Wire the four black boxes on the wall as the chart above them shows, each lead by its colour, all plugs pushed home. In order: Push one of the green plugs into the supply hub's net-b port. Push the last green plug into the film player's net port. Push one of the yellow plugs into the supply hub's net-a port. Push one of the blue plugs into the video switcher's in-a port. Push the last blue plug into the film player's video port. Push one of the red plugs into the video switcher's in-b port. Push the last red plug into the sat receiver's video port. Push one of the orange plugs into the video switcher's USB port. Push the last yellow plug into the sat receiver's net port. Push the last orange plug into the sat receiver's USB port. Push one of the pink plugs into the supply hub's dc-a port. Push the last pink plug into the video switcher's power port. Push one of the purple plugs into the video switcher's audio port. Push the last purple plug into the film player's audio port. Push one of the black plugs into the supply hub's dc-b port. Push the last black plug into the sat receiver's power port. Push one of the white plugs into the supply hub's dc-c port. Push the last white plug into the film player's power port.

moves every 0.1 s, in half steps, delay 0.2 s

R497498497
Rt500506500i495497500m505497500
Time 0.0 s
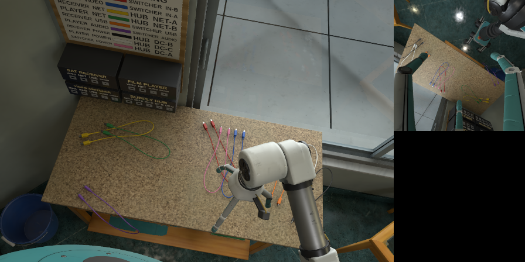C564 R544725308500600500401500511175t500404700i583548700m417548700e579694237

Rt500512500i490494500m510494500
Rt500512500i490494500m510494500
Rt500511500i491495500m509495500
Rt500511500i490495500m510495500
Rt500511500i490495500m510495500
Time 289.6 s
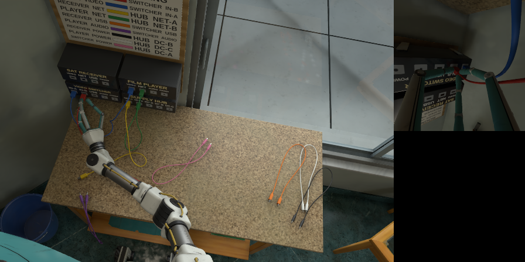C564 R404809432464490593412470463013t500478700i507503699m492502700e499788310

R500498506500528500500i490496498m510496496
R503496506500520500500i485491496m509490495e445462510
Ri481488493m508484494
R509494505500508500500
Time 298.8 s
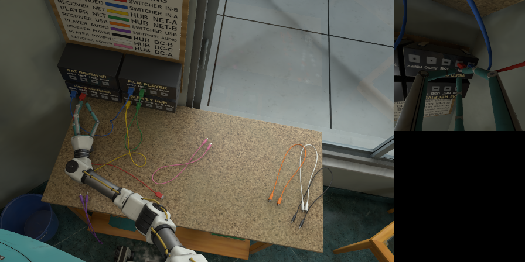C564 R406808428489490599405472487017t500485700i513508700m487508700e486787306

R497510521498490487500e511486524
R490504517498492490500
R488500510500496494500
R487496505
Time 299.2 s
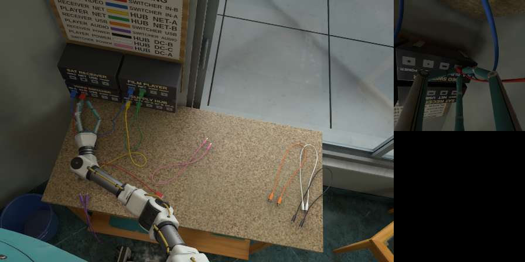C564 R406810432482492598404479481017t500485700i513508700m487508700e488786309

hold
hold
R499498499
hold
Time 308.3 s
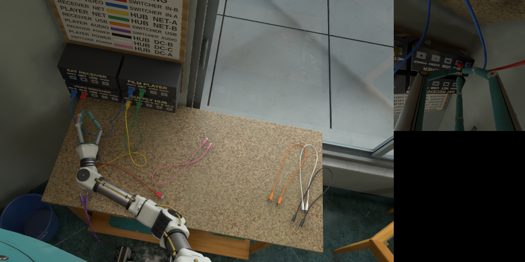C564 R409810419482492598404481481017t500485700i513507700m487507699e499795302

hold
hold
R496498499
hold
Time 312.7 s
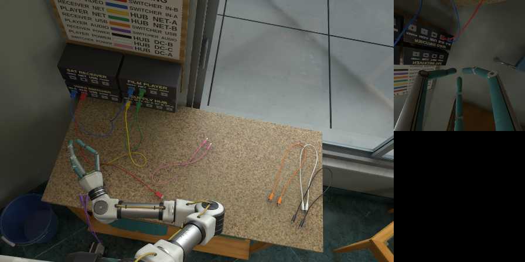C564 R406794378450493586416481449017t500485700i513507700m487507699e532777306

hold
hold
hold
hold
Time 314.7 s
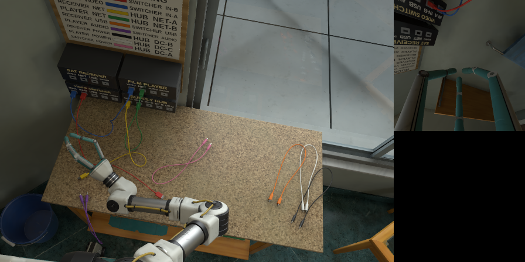C564 R404787380426468559437503422017t500485700i513507700m487507699e535772306

R492474503533474481500e501444547
R493472507533476479500e502438545
R493470507531480474500e505436539
R495468509531482472500
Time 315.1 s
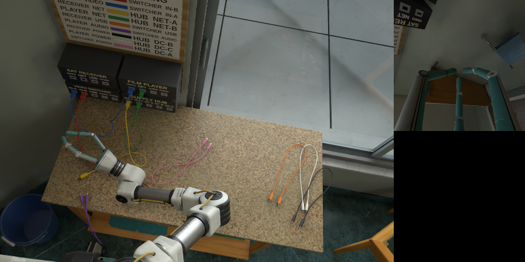C564 R403783380414465538452524416017t500485700i513507700m487507699e535764313

R493468510530486470500
R493468510530488467500
R493468510527492465500
R494468513525496463500
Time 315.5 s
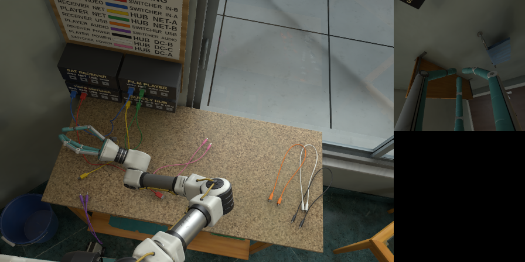C564 R401779380406474522467547418017t500485700i513507700m487507699e536753319

R494476513522500461500
R494486516519506461500e517446502
R492496517515512460500e518462495
R494504519515516460500e516484488
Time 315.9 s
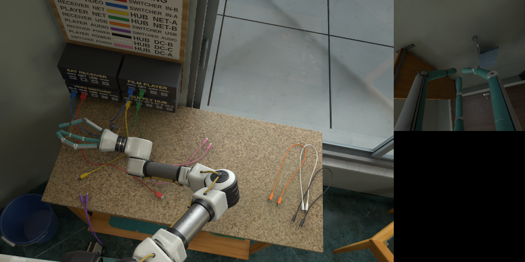C564 R400775382402492516482565426017t500485700i513507700m487507699e538742322

R494508519514516458500e515512481
R494512519514518458500
R492512520511520461500
R492512520510522463500e489580476
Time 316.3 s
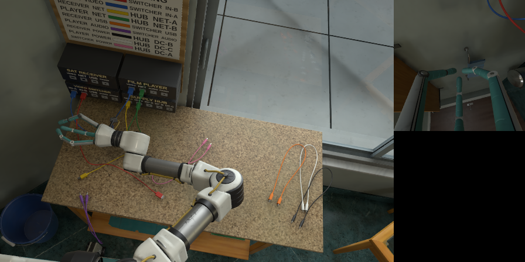C564 R400777387404513524494575434017t500485700i513507700m487507699e541739320

R493512523507526463500
R493514523505530464500
R494512524504534466500
R493512526503534467500
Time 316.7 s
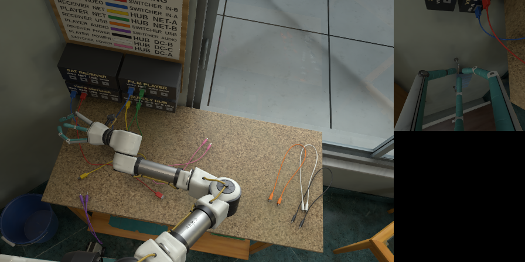C564 R399781391413533537504579439017t500485700i513507700m487507699e539752317

R493510526503536470500
R491512527501536472500
R491514524500538473500
R491512527499540475500
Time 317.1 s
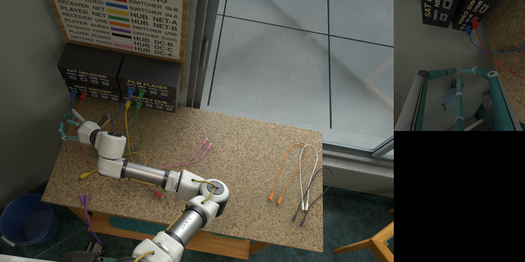C564 R399784397430548554508579439017t500485700i513507700m487507699e531761319

R490512526497540476500
R489512527497540476500
R490512526497542476500
R490512526496542478500
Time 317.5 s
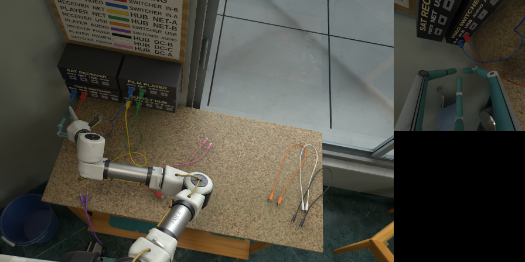C564 R400788403453557567505578437017t500485700i513507700m487507699e518764326

R490512526495542479500
R489512527495542482500
R489512527495542482500
R490512529495542482500
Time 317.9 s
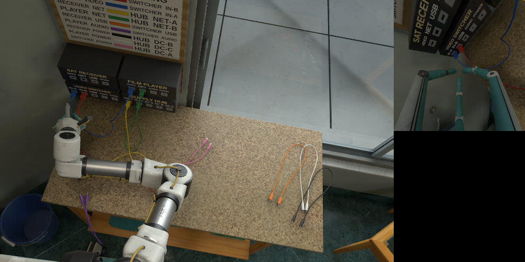C564 R400791409478563574500576435017t500485700i513507700m487507699e501764334

R493514531496536483500
R496518537498530487500
R502522545500520492500
R507524549498512496500
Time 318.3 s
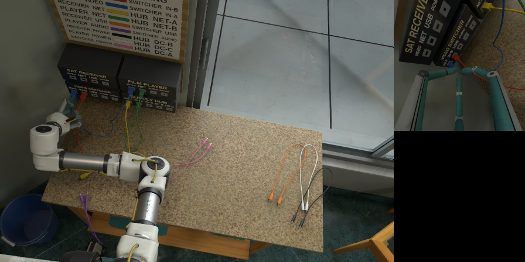C564 R400794414504567574491574434017t500485700i513507700m487507699e484762338

R508522545
R506516535
R501508520
hold
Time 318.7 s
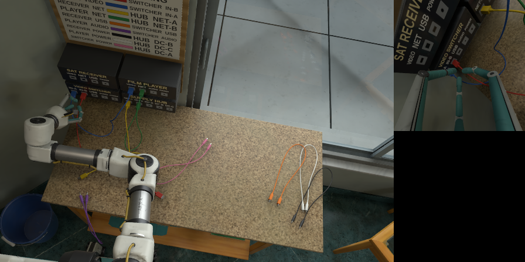C564 R402798423514567573488574434017t500485700i513507700m487507699e477761339

hold
hold
hold
hold
hold
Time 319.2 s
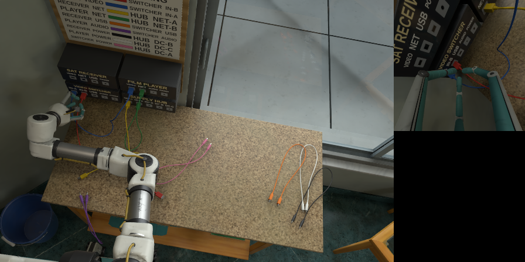C564 R402799425513567573488574434017t500485700i513507700m487507699e477761339

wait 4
R499502504
R499506513
R503512524501498499500
R503516532
R504520534
R504522531
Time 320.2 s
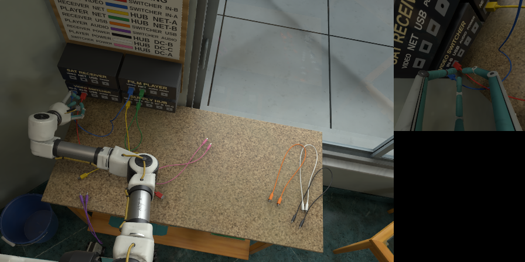C564 R402801428513567573488574434017t500485700i513507700m487507699e476761340

R504522522
R501522514500498500500
R499518507
R500512503
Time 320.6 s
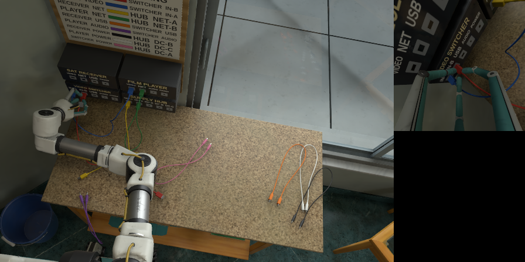C564 R403805433513567573489574434017t500485700i513507700m487507699e475761340

R500506500
R499502499
hold
hold
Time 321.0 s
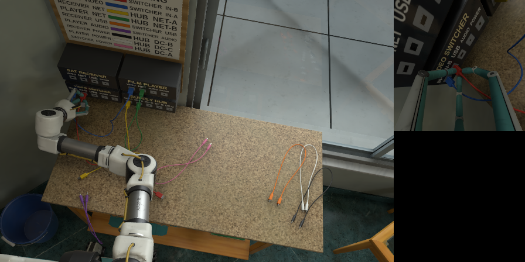C564 R404807435512567573489574434017t500485700i513507700m487507699e475762339

hold
Ri493496500m508496501
hold
hold
Ri493496499m505497499
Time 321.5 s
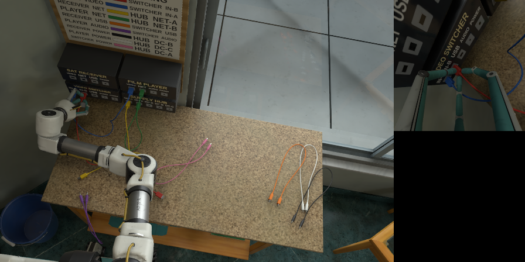C564 R404808435512567573489574434012t500485700i510506700m490506700e475762339

Ri489495497m508495497
Ri485493495m511494495
Ri482492493m515493494
Ri479492491m518492492
Ri477492490m521492491
hold
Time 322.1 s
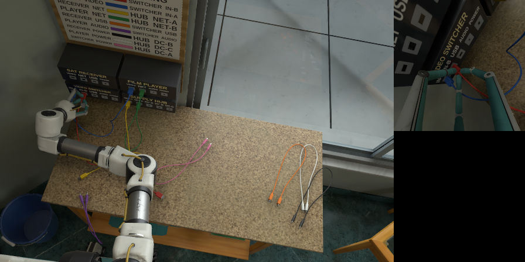C564 R404808434512567573489574434010t500485700i509504701m491504700e475762339

hold
Ri498500500m503502501
Ri496501500m504502501
R499496501i495500499m505503501
R497498497i492498497m507501499
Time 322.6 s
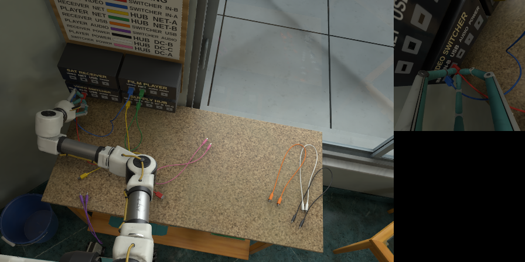C564 R403808434512567573489574434007t500485700i507503700m493503699e475762339

R498498493i490496496m508498497
R497498489i487494494m509496496
R495498485
R493496480
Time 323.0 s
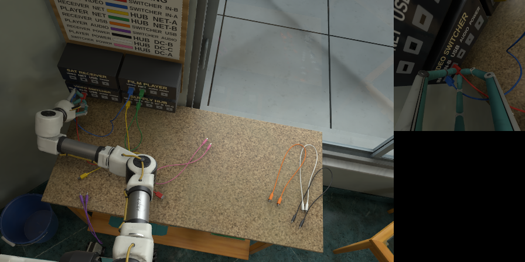C564 R403807434512567573489574434009t500485700i508505701m493505701e475762339

R492496476
R492494476
R492496479i500504501m502503499
R492496482m503505499
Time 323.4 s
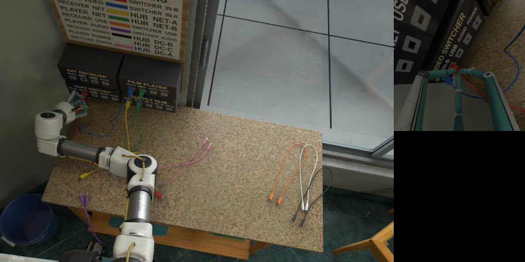C564 R403807432512567573489574434006t500485700i505501699m493501700e476763339

Ri501503501
Rm500501500
R499498499
hold
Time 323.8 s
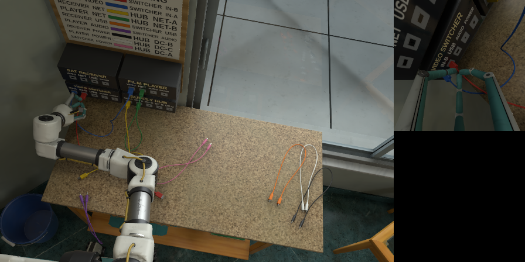C564 R403807429512567573489574434006t500485700i506503700m495504699e476763338

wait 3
Rt500503500i505503500m496503500
Rt500501500i507504500m493504500
R497496500t500499500
R499494501t500498500
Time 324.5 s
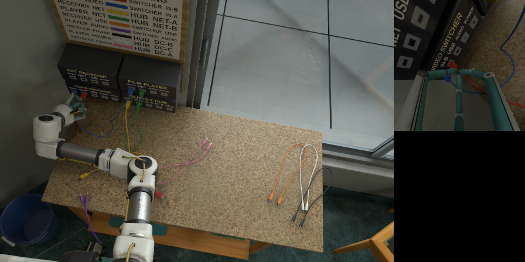C564 R403807429512567573489574434007t500486700i506504699m493504699e476763338

R500492506
R502494510
R502496515
R501498517
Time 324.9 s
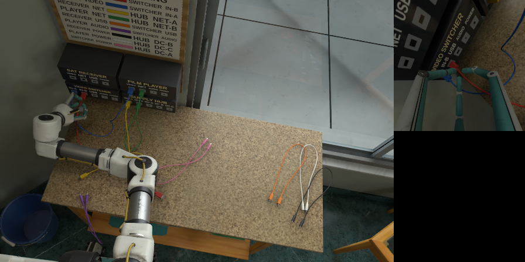C564 R403807430512567573489574434017t500485700i513507699m487507699e476763339

R502502515
R501506511
R500508506
R500508503
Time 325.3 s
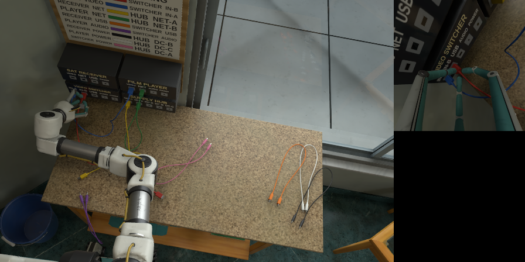C564 R403807433512567573489574434017t500485700i513507699m487507699e476762339

hold
hold
hold
hold
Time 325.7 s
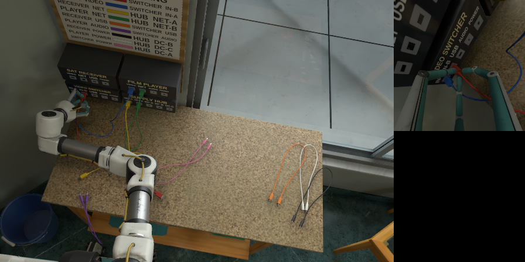C564 R404808434512567573489574434017t500485700i513507699m487507699e475762339

hold
hold
R499498499
hold
Rt500501500
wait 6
Rt500500499
hold
hold
hold
Rt500500501i493496500m507496500
hold
hold
Rm505497500
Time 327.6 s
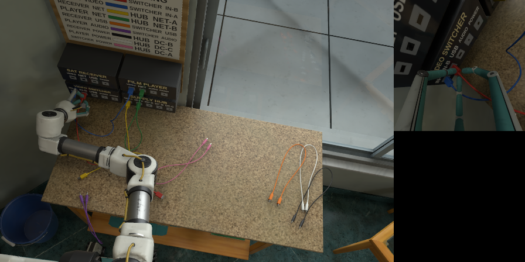C564 R404808434512567573489574434015t500485699i512506700m488507699e476762339

Ri495498499m508496499
Ri493497498m511494497
Ri491496498m512493496
Ri490496497m513493494
Ri488496496m514493493
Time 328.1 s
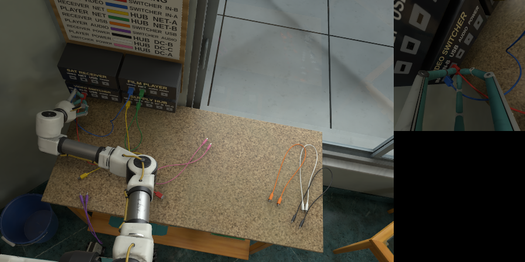C564 R404808434512567573489574434008t500485700i508504700m493504701e476762339

hold
hold
hold
R500498500
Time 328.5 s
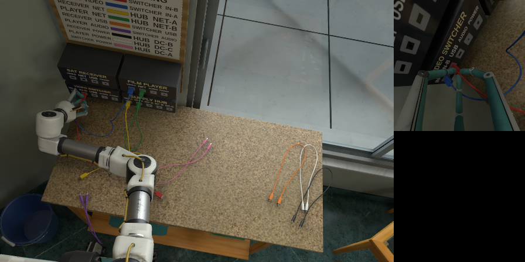C564 R404808434512567573489574434008t500484700i507503700m493503700e476762339

R500496497
hold
hold
hold
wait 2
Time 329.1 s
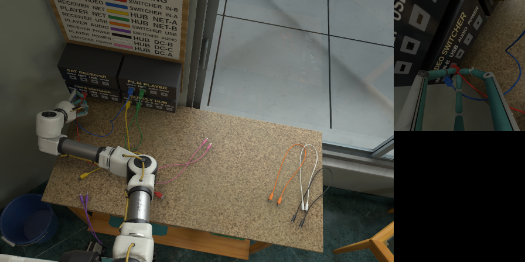C564 R404808434512567573489574434007t500484700i507503700m493503700e476762339

R498498496
R497498494
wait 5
Rt500503499i507507499m493507499
R499496499i508508499m492508499
Ri509508499m491508500
Rt500502499i504502500m496502501
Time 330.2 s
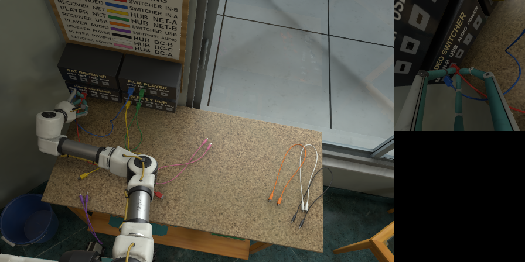C564 R404808434512567573489574434008t500483700i507502700m492502699e476762339

Rt500501500i500499501m501499501
Rt500499500i498498500
hold
Ri499499500
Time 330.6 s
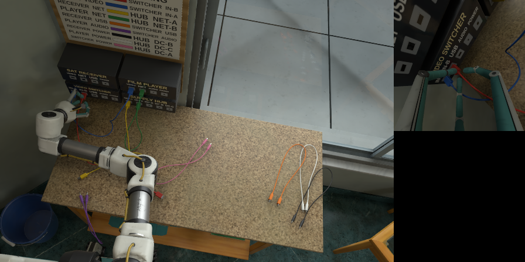C564 R404808434512567573489574434020t500486699i515509699m485509700e476762339

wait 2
R497498494
R497498492
R497498486
R495494482
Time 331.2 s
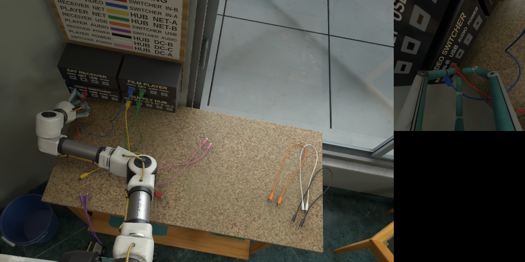C564 R404808433512567573489574434018t500485699i513507700m487508700e476762339

R492488471
R490480458
R487468440
R484456423
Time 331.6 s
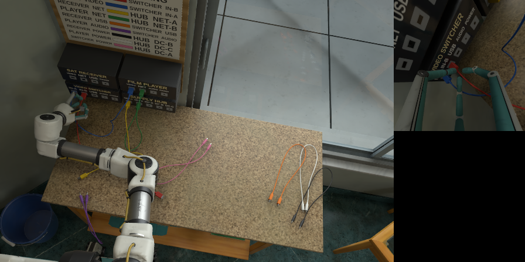C564 R403807430512567573489574434018t500485699i513507700m487508700e476763338

R483448409
R483444403500502500500
R491444406497508500500
R502446415494514503500
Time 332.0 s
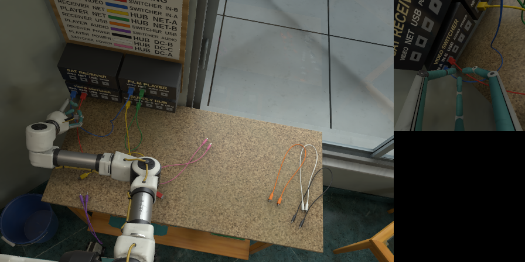C564 R401800416512567574489575434017t500485699i513507700m487508700e478764338

R518448430492524506500
R529450445490532508500e483490506
R531456457490534508500e507424536
R530464467489530506500e525380553
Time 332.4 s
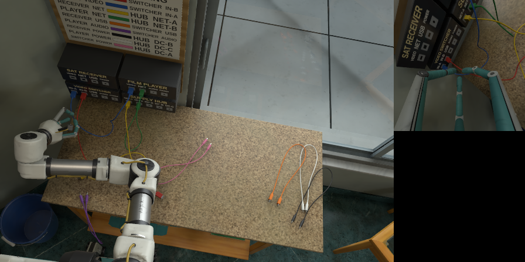C564 R403791402516569570481572433017t500485699i513507700m487508700e477765337

R531470474490528505500e532366551
R538470473489530506500e529370540
R542462465486536509500e526368531
R548454462485540511500e528370523
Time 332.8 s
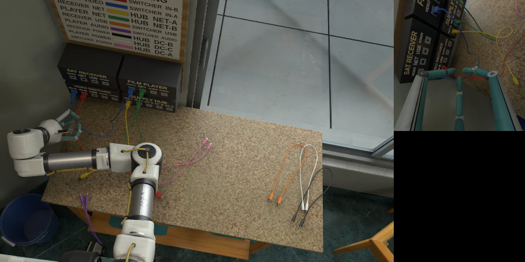C564 R410785396526574563466567435017t500485699i513507700m487508700e480750344

R550452459485542511500e529386513
R550452459485544511500e531402504
R550452459484544512500e530408500
R552452461484544512500
